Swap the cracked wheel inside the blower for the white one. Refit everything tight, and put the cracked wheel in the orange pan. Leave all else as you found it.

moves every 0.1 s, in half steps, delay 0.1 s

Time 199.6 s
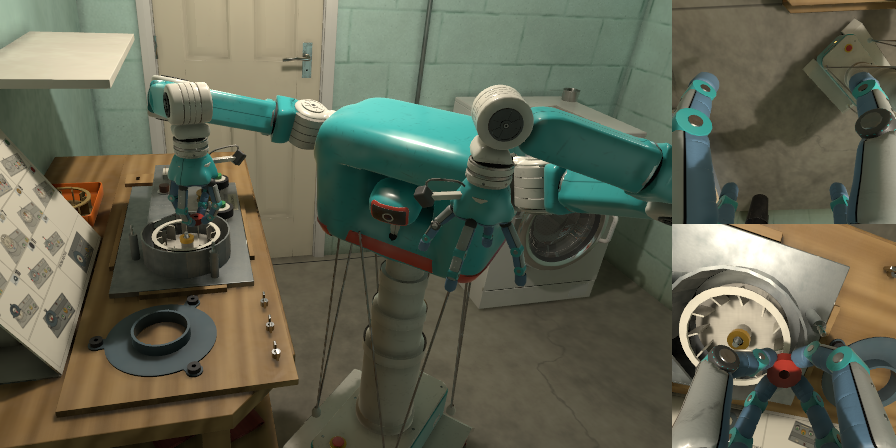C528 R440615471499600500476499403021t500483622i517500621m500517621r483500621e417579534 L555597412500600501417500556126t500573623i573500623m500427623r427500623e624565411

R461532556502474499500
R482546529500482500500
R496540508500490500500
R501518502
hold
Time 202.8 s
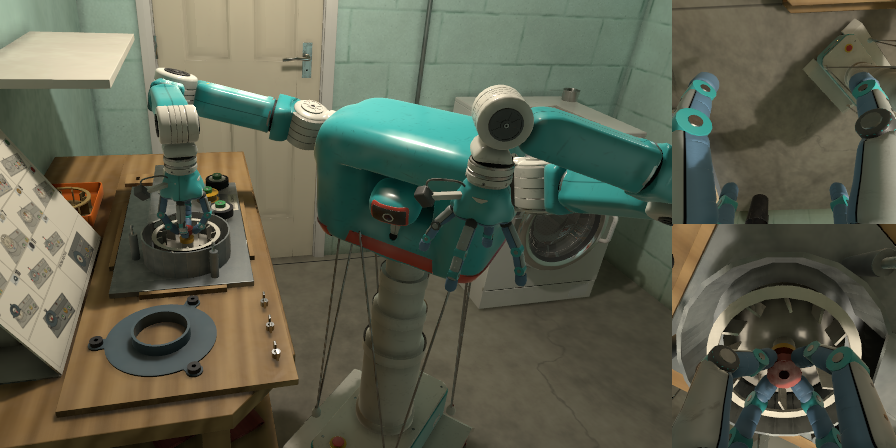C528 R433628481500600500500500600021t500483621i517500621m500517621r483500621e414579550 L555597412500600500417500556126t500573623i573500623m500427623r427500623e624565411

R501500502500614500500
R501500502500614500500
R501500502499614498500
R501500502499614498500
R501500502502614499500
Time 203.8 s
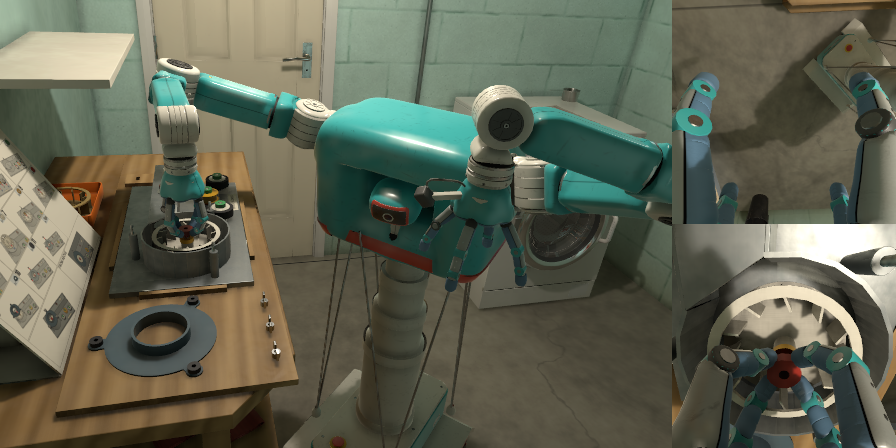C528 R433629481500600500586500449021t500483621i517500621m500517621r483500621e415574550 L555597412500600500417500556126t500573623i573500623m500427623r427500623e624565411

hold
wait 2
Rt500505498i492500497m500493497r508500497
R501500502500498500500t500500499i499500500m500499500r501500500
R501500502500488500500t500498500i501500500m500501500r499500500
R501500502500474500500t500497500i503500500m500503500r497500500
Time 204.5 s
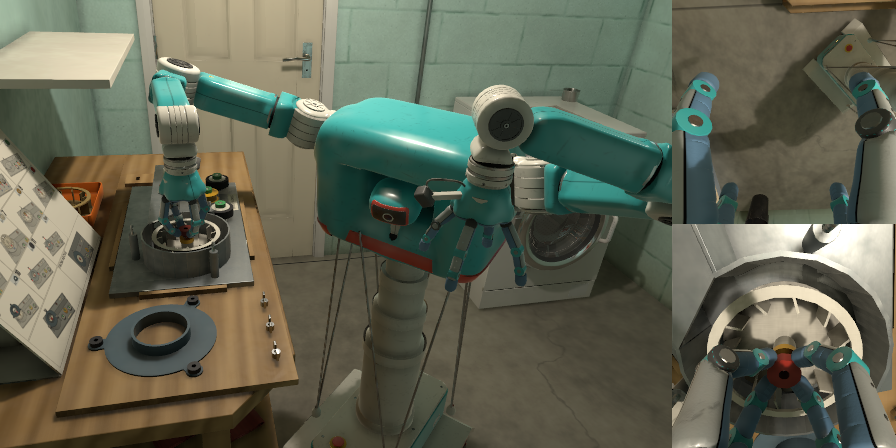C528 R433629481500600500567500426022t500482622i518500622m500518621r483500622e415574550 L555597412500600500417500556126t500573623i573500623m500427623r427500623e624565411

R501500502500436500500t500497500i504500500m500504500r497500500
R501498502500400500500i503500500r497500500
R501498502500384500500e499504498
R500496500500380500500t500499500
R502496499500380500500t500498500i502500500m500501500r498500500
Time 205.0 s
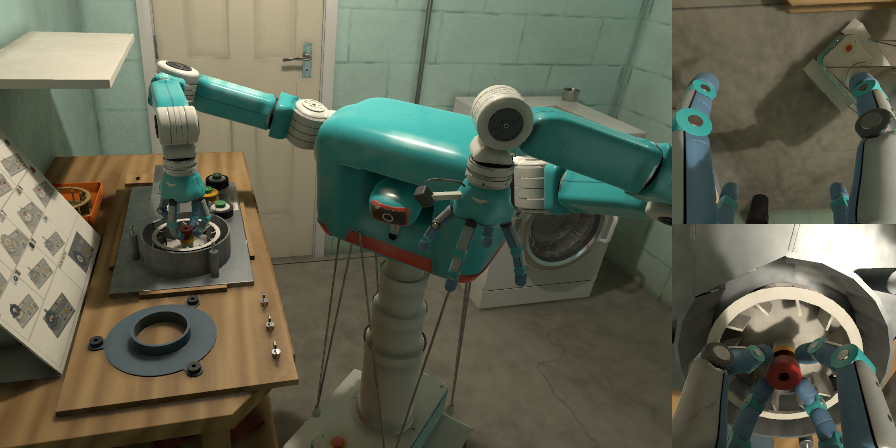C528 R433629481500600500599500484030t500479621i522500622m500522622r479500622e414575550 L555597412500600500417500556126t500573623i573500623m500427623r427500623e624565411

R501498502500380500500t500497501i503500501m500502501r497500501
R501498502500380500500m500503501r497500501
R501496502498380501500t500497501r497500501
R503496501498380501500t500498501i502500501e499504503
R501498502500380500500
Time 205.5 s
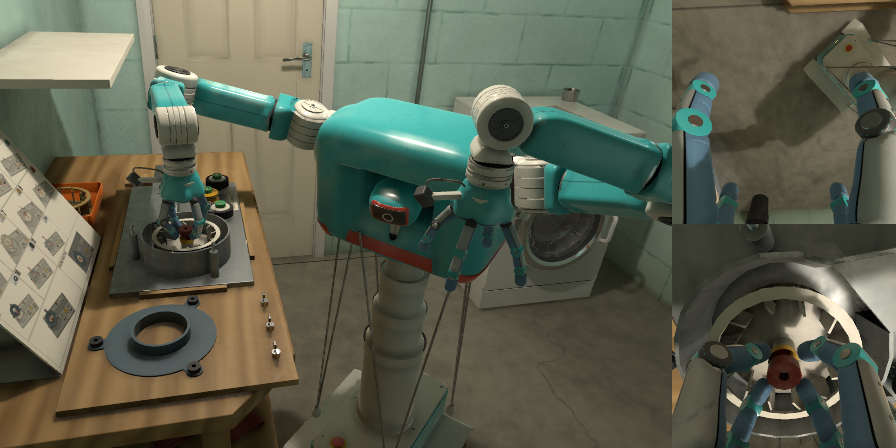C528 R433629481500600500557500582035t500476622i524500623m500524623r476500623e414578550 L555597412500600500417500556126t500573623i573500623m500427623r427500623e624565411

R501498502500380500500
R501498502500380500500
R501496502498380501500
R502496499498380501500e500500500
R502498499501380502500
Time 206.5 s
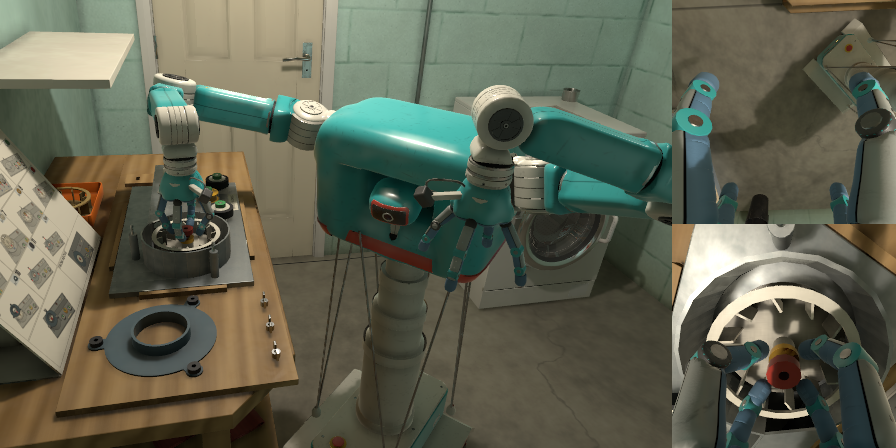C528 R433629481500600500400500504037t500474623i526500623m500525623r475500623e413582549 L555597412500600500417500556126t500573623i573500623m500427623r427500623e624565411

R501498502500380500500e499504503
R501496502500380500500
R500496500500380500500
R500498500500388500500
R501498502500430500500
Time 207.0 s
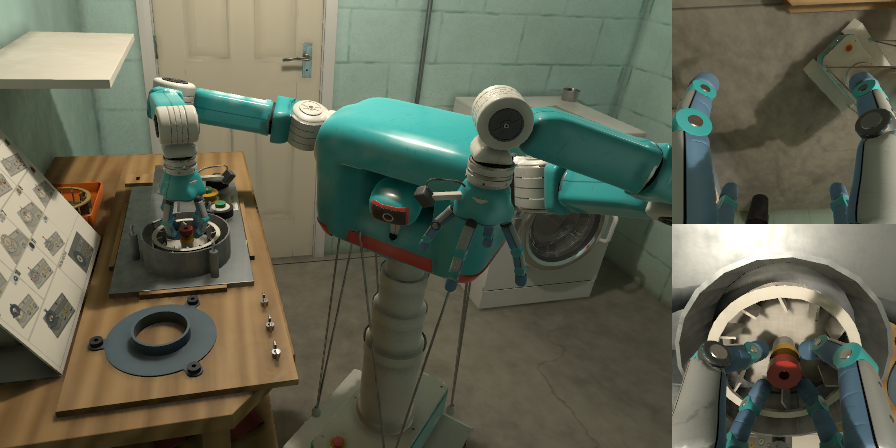C528 R433629481500600500463500407037t500474623i526500623m500525623r475500623e413584549 L555597412500600500417500556126t500573623i573500623m500427623r427500623e624565411

R503496501500474500500
hold
hold
Rt500504500i496500500m500497500r504500500
R501498502498502501500t500511500i489500500m500489500r511500500
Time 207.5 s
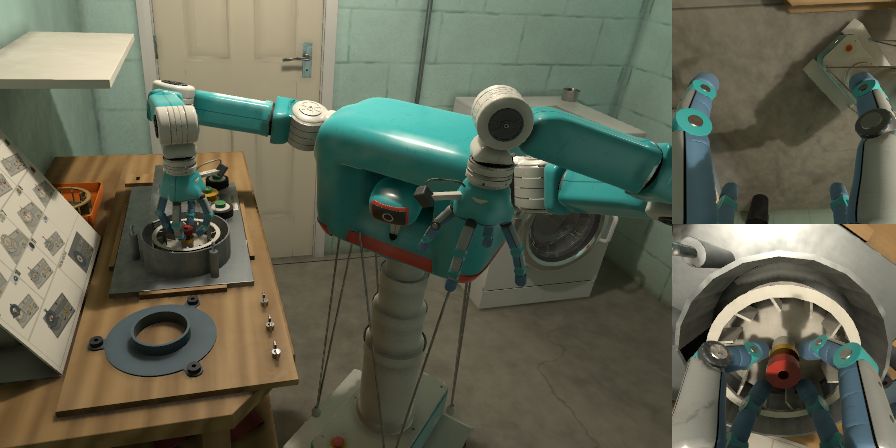C528 R433629481500600501494501400037t500474623i526500623m500525623r475500623e413585549 L555597412500600500417500556126t500573623i573500623m500427623r427500623e624565411

R501498502498504501500t500504499i494500498m500495499r506500498
R501498502500506500500t500502500i497500500m500499500r502500500
R501496502500510500500t500501500i495500500m500498500r501500500
R501496502500522500500t500506498i492500497m500493497r508500497
R501496502500560500500t500511496i484500493m500485494r516500494e502490499
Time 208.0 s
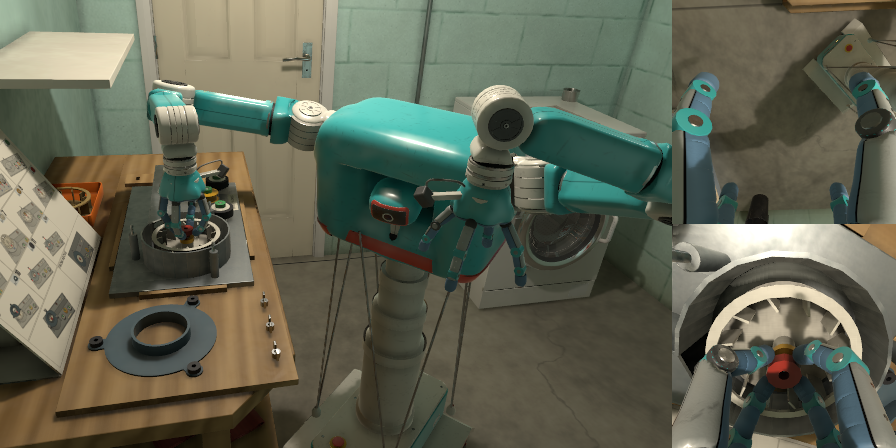C528 R433629481500600500487500401025t500481623i519500624m500519623r481500623e412585549 L555597412500600500417500556126t500573623i573500623m500427623r427500623e624565411

R500498500500600500500
R500498500500616500500r513500494
R501496502500620500500
R501496502500620500500t500509496i486500493m500487494r514500493
R501498502500620500500e501490504
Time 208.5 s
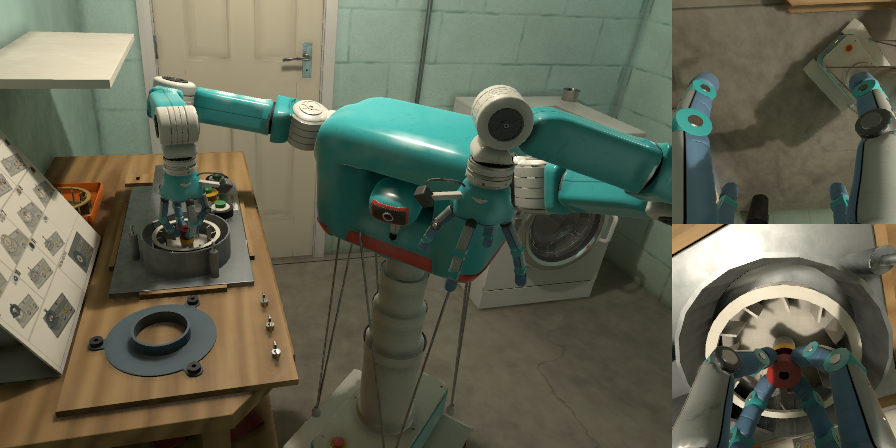C528 R433629481500600500412500452021t500483623i517500623m500517622r483500623e413583549 L555597412500600500417500556126t500573623i573500623m500427623r427500623e624565411

R501496502500622500500
R501496502500620500500t500510495i485500492m500486493
R501498502500620500500
R501496502498620501500e502488506
R501496502500620500500
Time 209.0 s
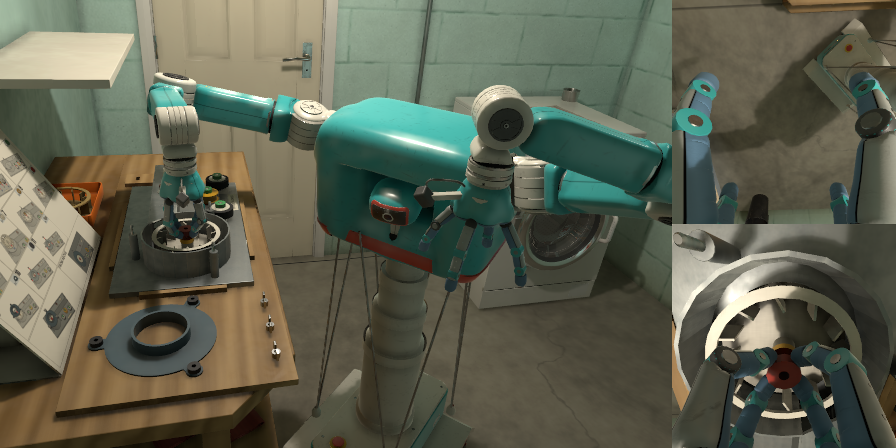C528 R433629481500600501413500550021t500483623i517500623m500517622r483500623e413581549 L555597412500600500417500556126t500573623i573500623m500427623r427500623e624565411

R501496502500620500500
R501496502500622500500i484500492m500485493r516500492
R501496502500620500500e503488501
R501496502500620500500
R501496502500620500500
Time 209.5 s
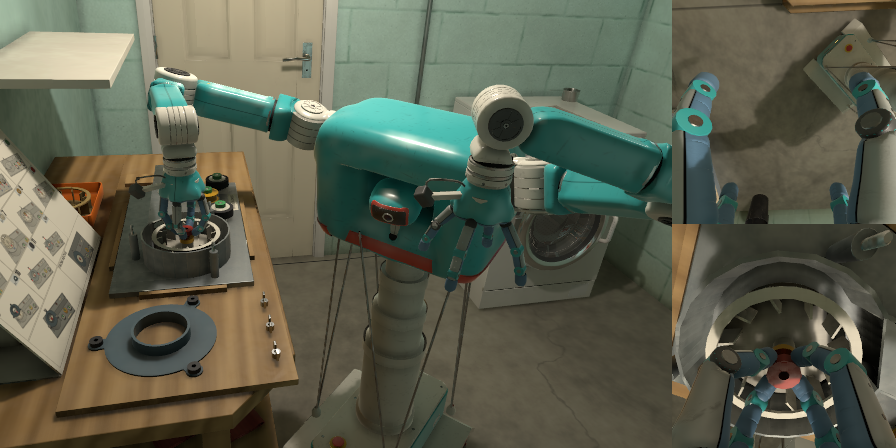C528 R433629481500600501518499598021t500483623i517500623m500517622r483500623e414579550 L555597412500600500417500556126t500573623i573500623m500427623r427500623e624565411

R501496502500620500500
R501496502500620500500
R501496502500620500500t500511494m501484492r517500491e503488501
R501496502500622500500
R501496502500620500500
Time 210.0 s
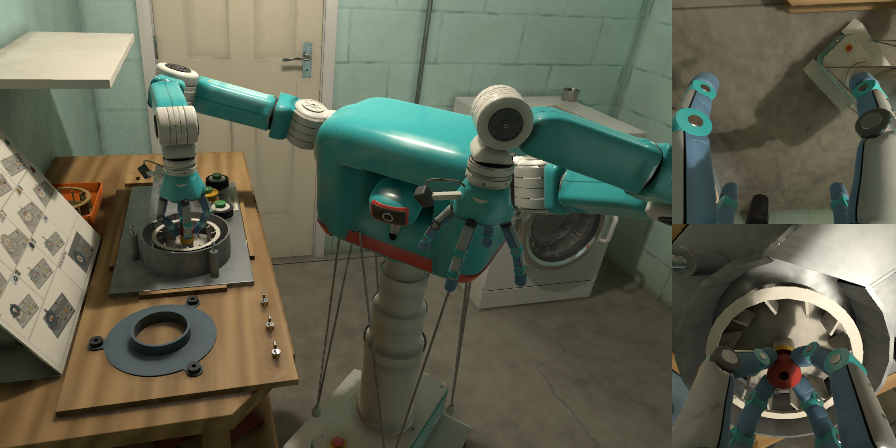C528 R433629481500600500593500537021t500483622i517500623m500517622r483500623e414576550 L555597412500600500417500556126t500573623i573500623m500427623r427500623e624565411

R501496502500620500500i483500491
R501496502500620500500m501483491
R501496502500612500500r518500491e504488499
R501496502500570500500t500512494i482500490m501482491r518500490
R501496502500526500500
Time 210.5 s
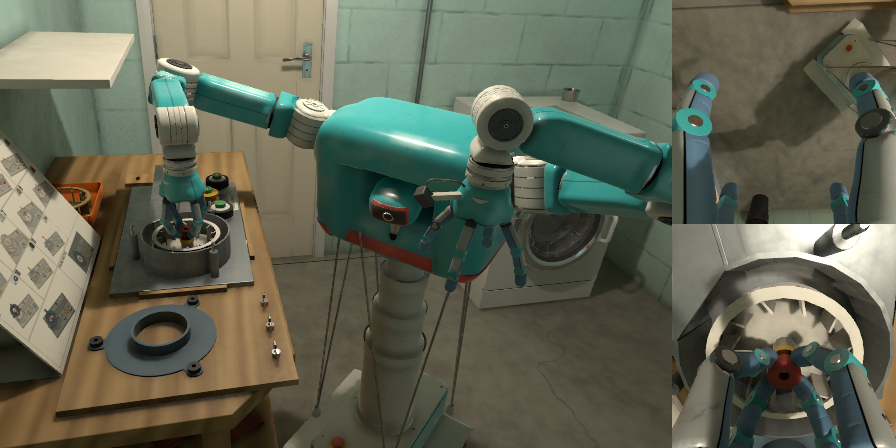C528 R433629481500600500575500434021t500483622i517500623m500517622r483500623e415574550 L555598412500600501417500556126t500573623i573500623m500427623r427500623e624565411

hold
hold
R501496502500498500500t500509496i486500493m501486493r514500493
R501496502500496500500t500503499i495500498m500495498r505500498
R501496502500488500500t500499500i501500500m500501500r499500500
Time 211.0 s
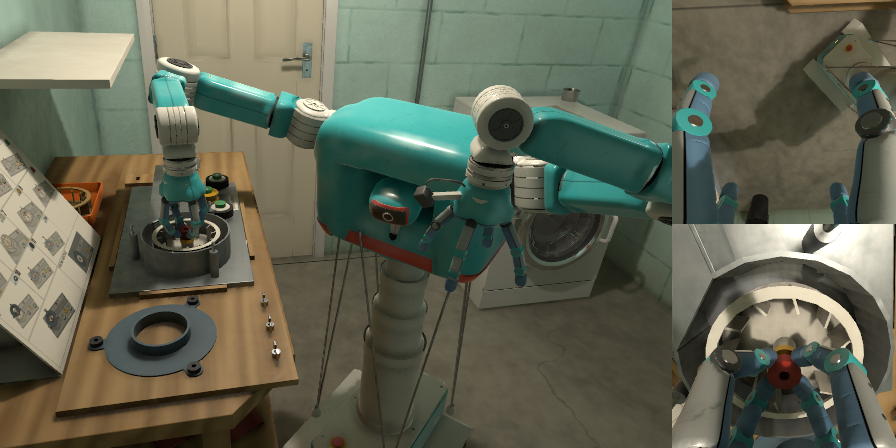C528 R433629481500600500567500426021t500483622i517500623m500517622r483500622e415574550 L555597412500600500417500556126t500573623i573500623m500427623r427500623e624565411

R501496502500474500500t500498500i502500500m500502500r498500500
R501498502500438500500t500497500i503500500m500503500r497500500
R502498499500402500500t500497500i503500500m500503500r497500500
R502498499500384500500
R501496502499380503500m500501500e500502500
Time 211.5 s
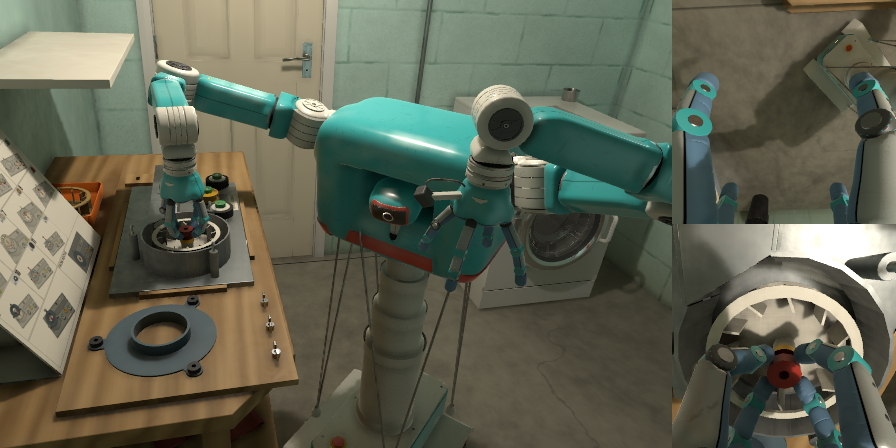C528 R433629481501600500596500473028t500479623i521500623m500521623r479500623e414575550 L555597412500600500417500556126t500573623i573500623m500427623r427500623e624565411

R501496502498380501500t500499500i502500500r499500500
R501496502500380500500t500499500m500501500r499500500
R501498502500380500500t500498500r498500500
R501498502500380500500
R503498501501380502500m500501500
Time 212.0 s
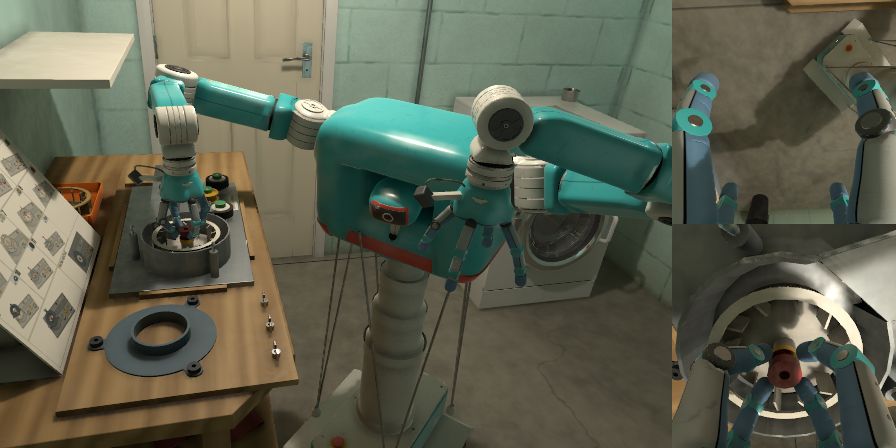C528 R433629481500600500566500575032t500477623i523500623m500522623r477500623e414577550 L555597412500600500417500556126t500573623i573500623m500427623r427500623e624565411

R503496501498380501500e499504503
R501496502500380500500
R501496502500380500500
R501498502500380500500
R500498500498380501500
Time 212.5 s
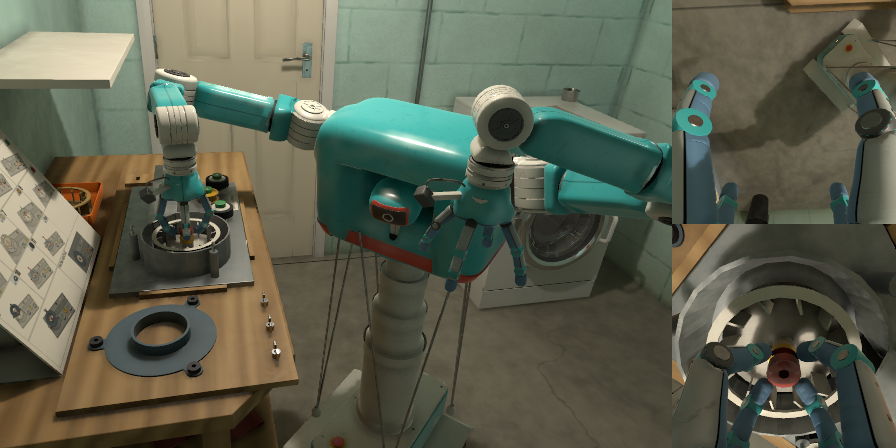C528 R433629481500600501471500596033t500477623i523500623m500523623r476500623e413579550 L555597412500600500417500556126t500573623i573500623m500427623r427500623e624565411

R503498501498380501500e499506498
R503496501500378500500
R501496502500380500500
R501498502500380500500e498508501
R501498502500380500500
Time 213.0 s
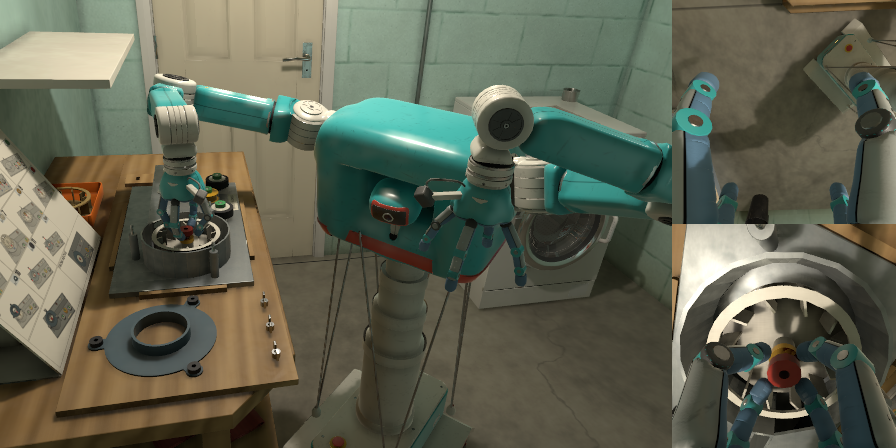C528 R433629481500600500400500504033t500477623i523500623m500523623r476500623e413582549 L555597412500600500417500556126t500573623i573500623m500427623r427500623e624565411

R500498500498380501500
R500498500498380501500e500502500
R501496502501380502500
R503494501501380502500
R501498502500386500500
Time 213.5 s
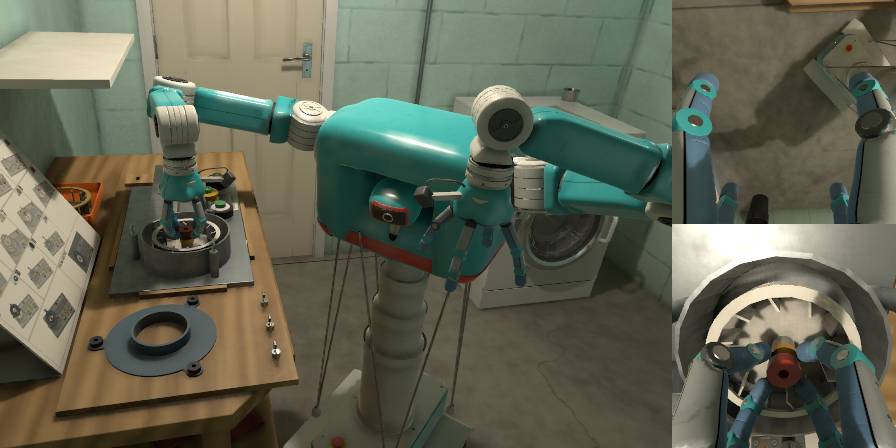C528 R433629481500600500443500418033t500477623i523500623m500523623r476500623e413583549 L555598412500600500417500556126t500573623i573500623m500427623r427500623e624565411

R501498502500430500500
R501498502500474500500
hold
hold
R501496502500502500500t500503500i496500500m500497500r504500500
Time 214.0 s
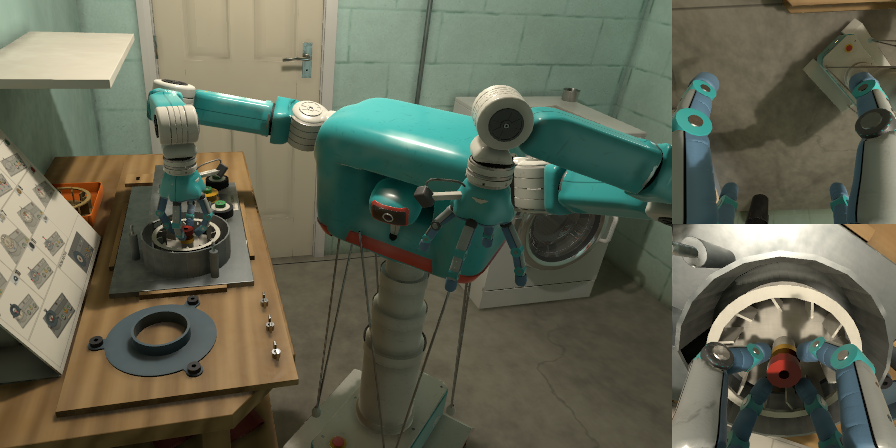C528 R433629481500600500494500400033t500477623i523500623m500523623r476500623e413585549 L555597412500600500417500556126t500573623i573500623m500427623r427500623e624565411

Rt500509500i495500500m500496500
R502498499500504500500t500504500i495500500r505500500
R502498499500506500500t500504500i495500500m500496500r505500500
R500498500498510501500t500499500i495500500m500496500r505500500
R501498502500522500500i499500500m500496500r501500500
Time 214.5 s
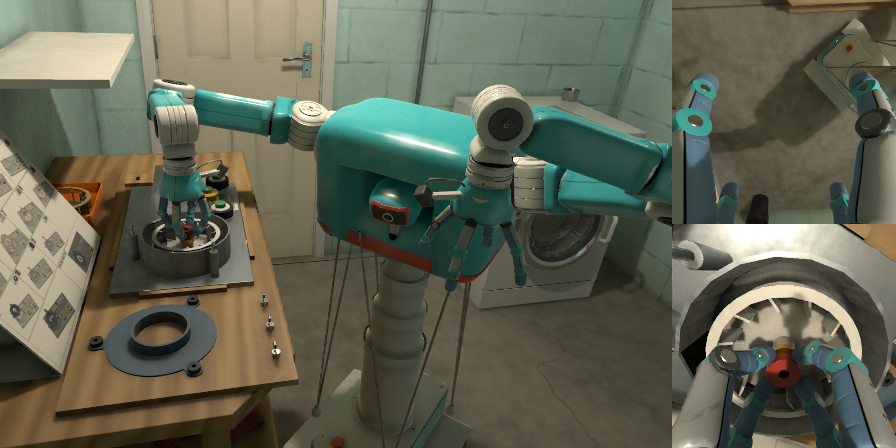C528 R433629481500600501491501400025t500481623i519500624m500520623r481500623e413585549 L555597412500600500417500556126t500573623i573500623m500427623r427500623e624565411

R501498502500562500500t500501500i497500499m500499500r502500500
R501498502500598500500t500507497i490500495m500492496r509500496
R501498502500616500500t500512494i482500491m500485492r517500491e501488504
R501498502500620500500t500515492i478500488m500480489r521500488
R501496502500620500500t500513493i479500489m500481490r520500489
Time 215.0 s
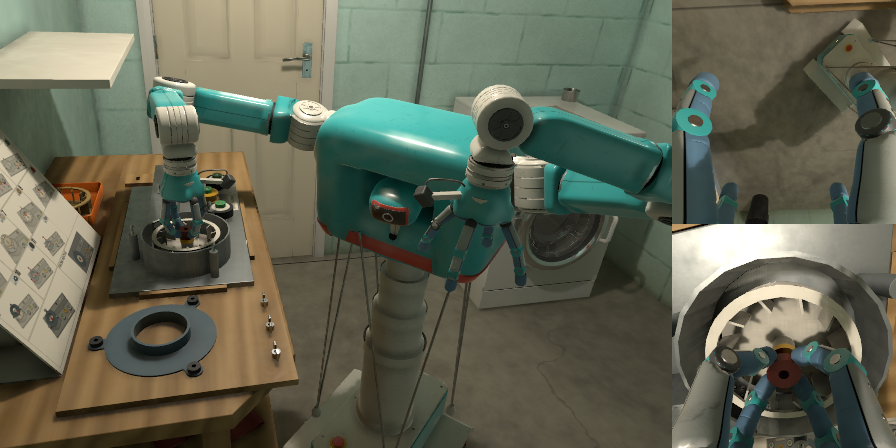C528 R433629481500600500433500426022t500482623i518500623m500518623r482500623e413583549 L555597412500600500417500556126t500573623i573500623m500427623r427500623e624565411

R501496502500620500500t500511495i482500491m500485492r517500492
R501496502500622500500t500508496i485500493m500488494r514500493
R501496502500622500500e501490504
R501496502500620500500t500509496
R501496502500620500500
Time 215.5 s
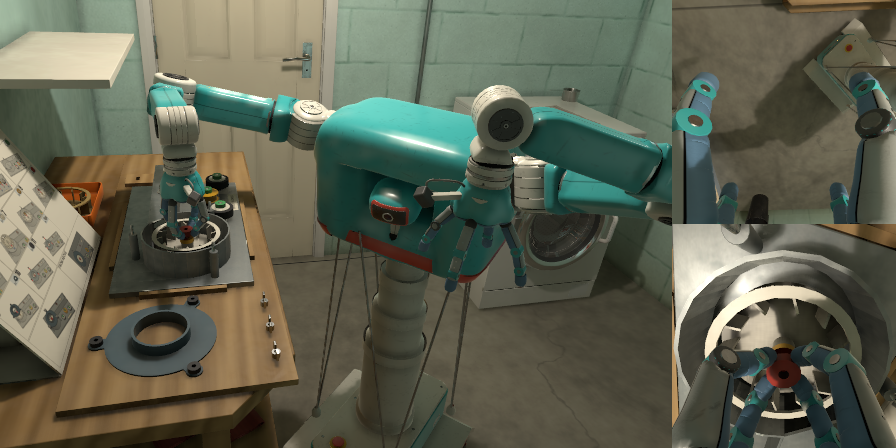C528 R433629481500600501408500540022t500482623i517500623m500517622r483500623e413581549 L555598412500600500417500556126t500573623i573500623m500427623r427500623e624565411

R501496502500620500500
R503496501500620500500e501490504
R503496501500620500500
R501496502500620500500
R501496502500622500500e503488501
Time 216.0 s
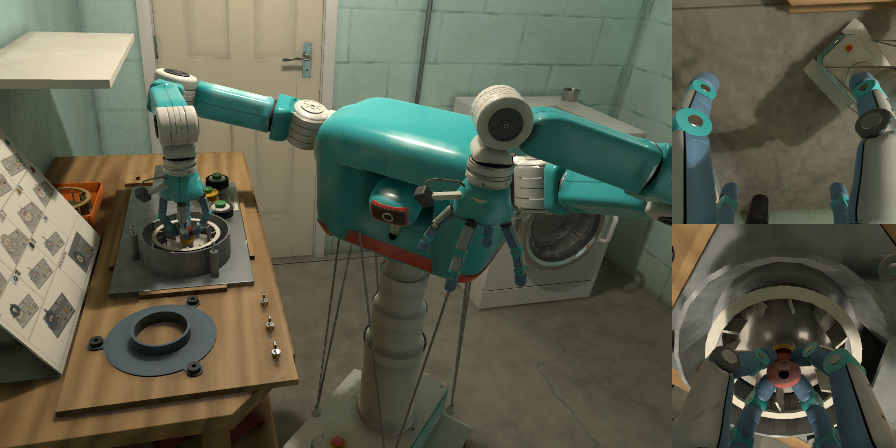C528 R433629481500600501496499600021t500482623i517500623m500517622r483500623e413579550 L555597412500600500417500556126t500573623i573500623m500427623r427500623e624565411

R501496502500622500500
R501496502500620500500
R501496502500620500500
R500496500500620500500
R501496502500622500500e504488499
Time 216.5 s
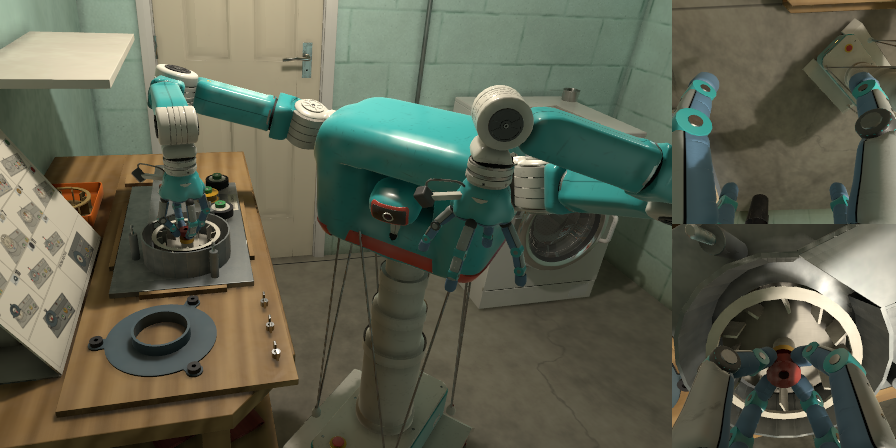C528 R433629481500600500588500547022t500483623i517500623m500517622r483500623e414577550 L555597412500600500417500556126t500573623i573500623m500427623r427500623e624565411

R501496502500622500500
R500496500500620500500t500510495i483501491m500485493r516501492
R501496502500618500500t500509496i485501493m500487494r514501493
R501496502500612500500i485501493r514501493
R500496500500572500500i485501493r514501493
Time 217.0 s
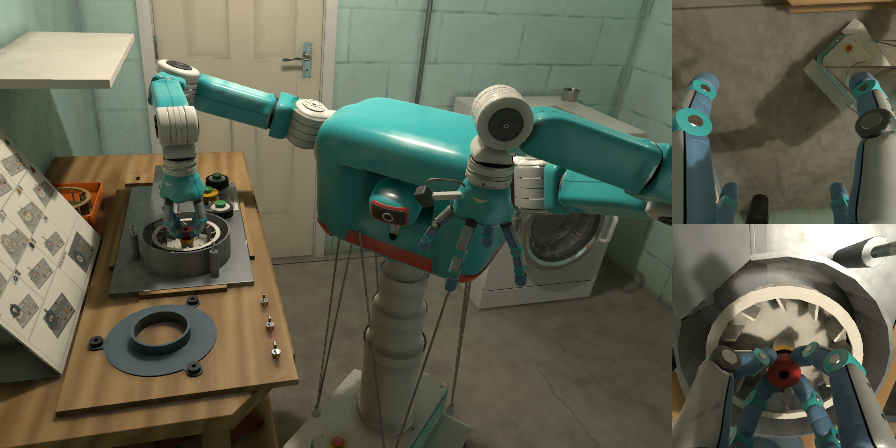C528 R433629481500600500587500450021t500483623i517500623m500517622r483500623e414575550 L555597412500600500417500556126t500573623i573500623m500427623r427500623e624565411

R501496502500526500500i485501493r514501493
Rt500510496i484501492r515501493
Rt500509496i485501493r514501493
Rt500507497i489501495m500490496r511501495
Rt500502499i496500499m500497499r504500499
R501496502500496500500t500499500i501500500m500501500r499500500
R501498502500488500500t500498500i502500500m500502500r498500500
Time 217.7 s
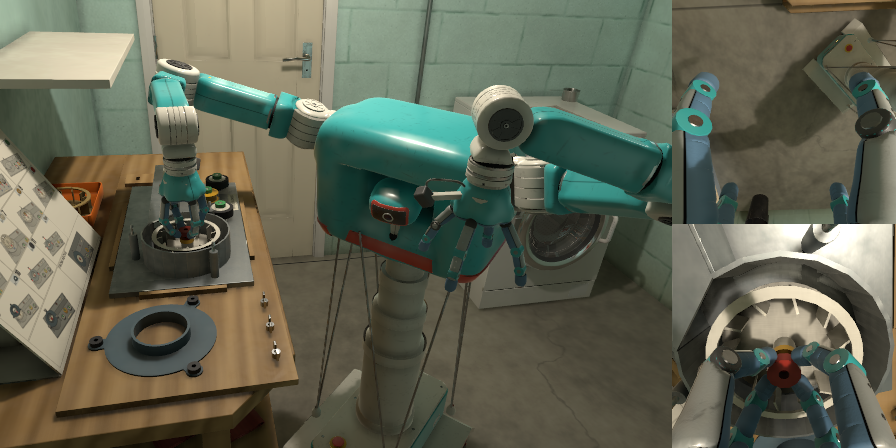C528 R433629481500600500567500426022t500482623i518500623m500518623r482500623e415575550 L555597412500600500417500556126t500573623i573500623m500427623r427500623e624565411

R501498502500474500500t500497500i503500500m500503500r497500500e502494499
R501498502500438500500t500497500i503500500m500503500r497500500
R502496499498402501500
R502498499498384501500i503500500r498500500
R501498502501380502500t500499500m500501500
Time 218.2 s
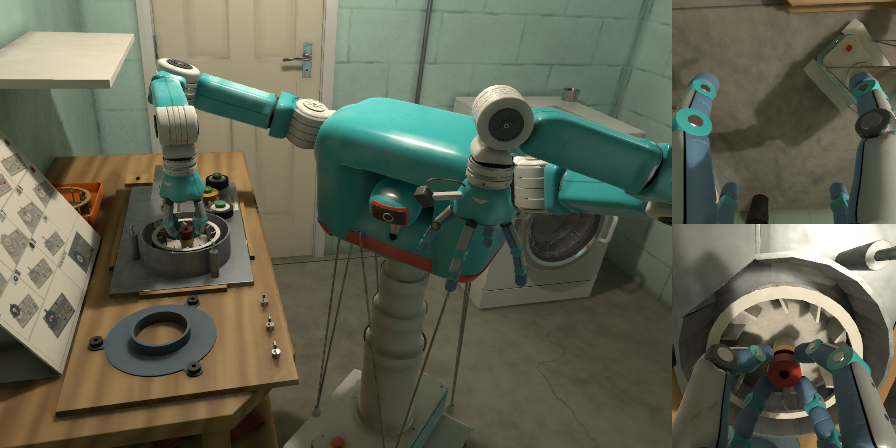C528 R433629481500600500588500453029t500479623i521500624m500521623r479500623e415575550 L555597412500600500417500556126t500573623i573500623m500427623r427500623e624565411

R501496502501378502500t500499500
R503496501500380500500i501500499m500501500r499500500
R501498502500380500500e499504498
R501498502500380500500
R501496502498380501500
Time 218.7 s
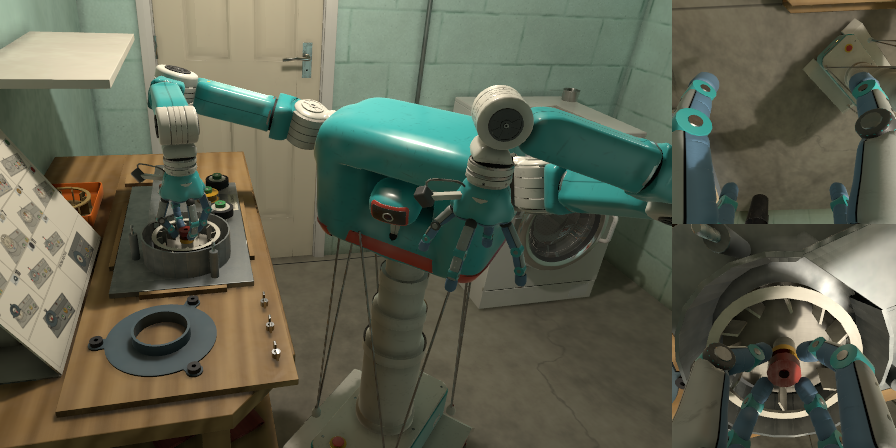C528 R433629481500600500581500559032t500477623i523500623m500523623r477500623e414577550 L555597412500600500417500556126t500573623i573500623m500427623r427500623e624565411

R501498502500380500500
R501498502500380500500
R502496499500380500500e499504498
R503496501498380501500
R501496502498380501500
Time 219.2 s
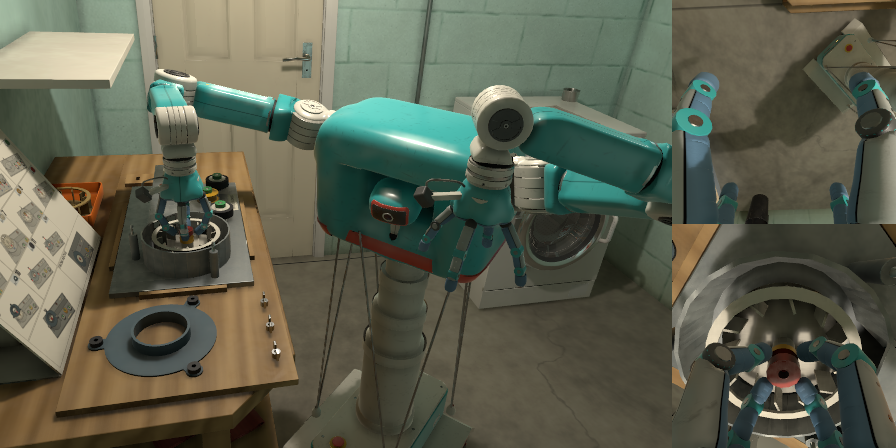C528 R433629481500600500471500596032t500477623i523500623m500523623r477500623e413579550 L555598412500600500417500556126t500573623i573500623m500427623r427500623e624565411

R501498502500380500500
R500498500500380500500
R501498502500380500500e499504498
R501496502500380500500
R503496501498380501500
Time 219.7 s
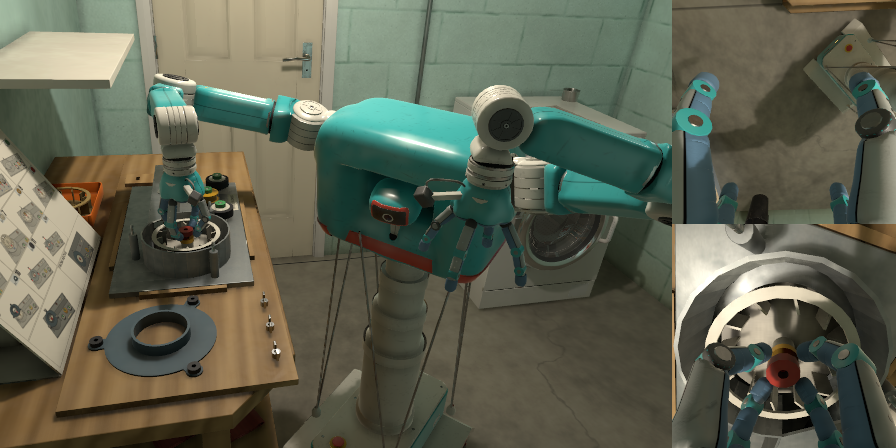C528 R433629481500600500401500516032t500477623i523500623m500523623r477500623e413582550 L555597412500600500417500556126t500573623i573500623m500427623r427500623e624565411

R503498501498380501500
R501498502501378502500
R501496502501378502500e499504498
R500496500500380500500
R500498500500388500500
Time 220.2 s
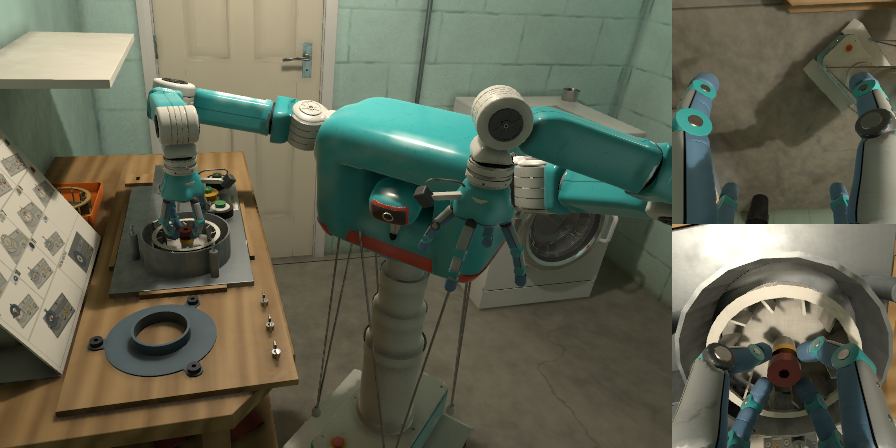C528 R433629481500600500435500424032t500477623i523500623m500523623r477500623e413584549 L555597412500600500417500556126t500573623i573500623m500427623r427500623e624565411

R501498502500430500500
R503496501500474500500
hold
hold
R501498502500502500500t500504500i497500500m500496500r505500500
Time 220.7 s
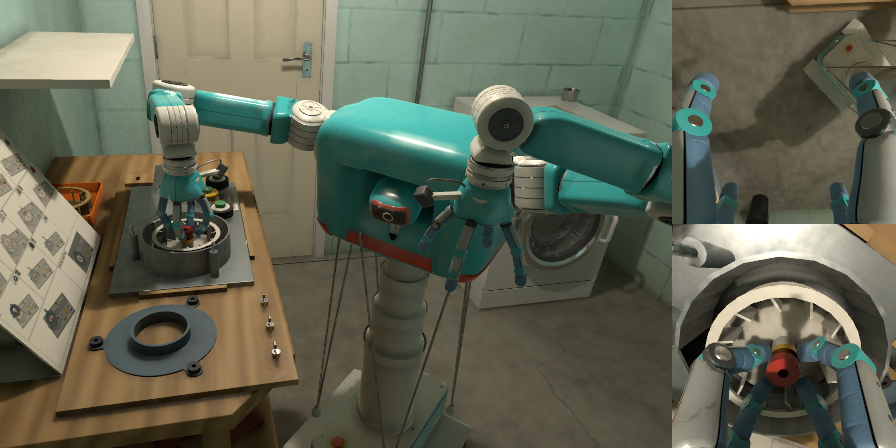C528 R433629481500600500494500400032t500477623i523500623m500523623r477500623e413585549 L555597412500600500417500556126t500573623i573500623m500427623r427500623e624565411

R501498502500504500500t500505500i496500500m500495500r506500500
R501498502500512500500t500505500m500495500
R501498502500526500500t500505500i496500500m500495500r506500499
R501496502500564500500t500499500i496500500m500495500r501500499
R503498501500600500500i496500500m500500499e501488504
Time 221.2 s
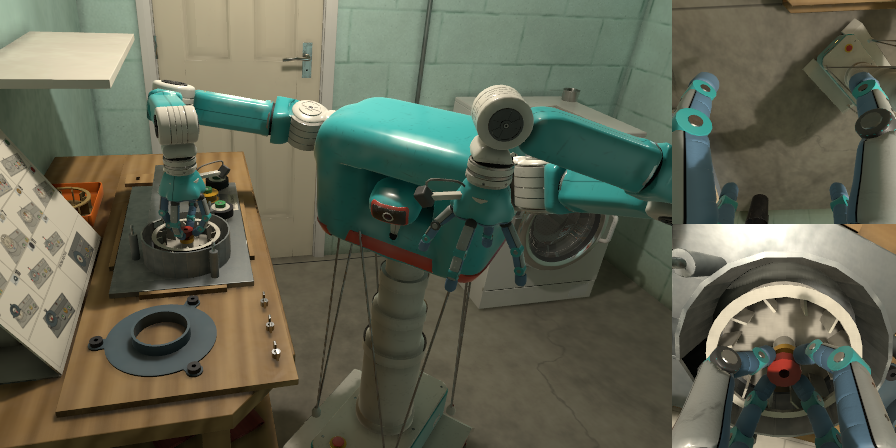C528 R433629481500600501478501402024t500482624i520500623m500519624r481500624e413585549 L555597412500600500417500556126t500573623i573500623m500427623r427500623e624565411

R503498501500616500500t500505498i496500498m500495497r506500497
R501498502500618500500t500511495i491500495m500488494r514500494
R501498502500620500500t500513495i487500493m500484493r517500492
R501496502500620500500t500511495
R501496502500620500500e503488501
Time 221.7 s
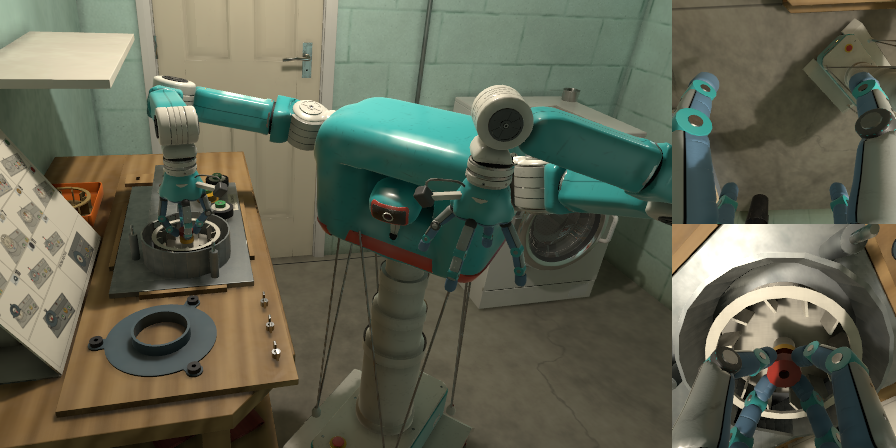C528 R433629481500600501404500473022t500483623i518500622m500518623r482500623e413583549 L555597412500600500417500556126t500573623i573500623m500427623r427500623e624565411

R501496502500622500500r515500493
R501496502498620501500
R501496502500620500500
R501496502500622500500
R501496502500620500500e503488501
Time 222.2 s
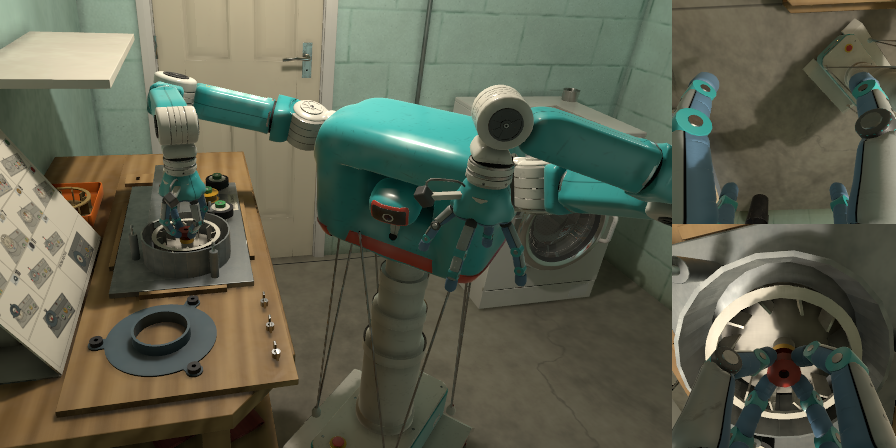C528 R433629481500600500426500568022t500483623i518500622m500518623r482500623e413581550 L555597412500600500417500556126t500573623i573500623m500427623r427500623e624565411

R501496502500620500500
R501496502500620500500
R501496502500620500500
R501496502500620500500
R501496502500620500500e504486499
